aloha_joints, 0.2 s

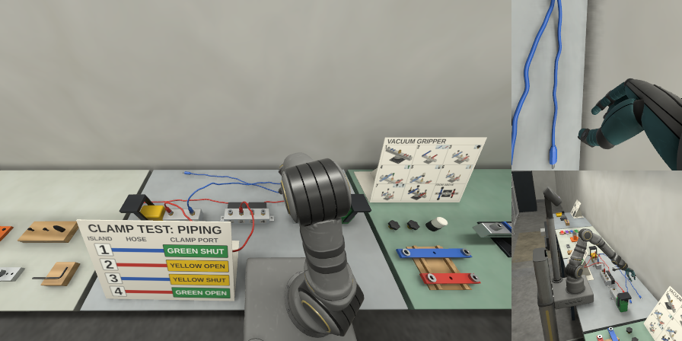R joints -42 23 -38 123 -114 7 84, 517 -16 101, 18 -58 -79, 90 43 -11, 16, tips 13 19 104, 13 59 105, 5 36 62. Torso joints 581. Base. Camera 18 158 701, 66 0 -75, -1 -100 0
[-0.734, 0.398, -0.666, 2.145, -1.996, 0.117, 1.459, 0.20, 0.013, 0.019, 0.104, 0.013, 0.059, 0.105, 0.005, 0.036, 0.062, 0.581, 0.000, 0.000, 0.000]

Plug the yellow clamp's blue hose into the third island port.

[-0.623, 0.509, -0.549, 2.126, -2.033, 0.350, 1.638, 0.20, 0.014, 0.019, 0.104, 0.012, 0.059, 0.105, 0.005, 0.037, 0.062, 0.581, 0.000, 0.000, 0.000]
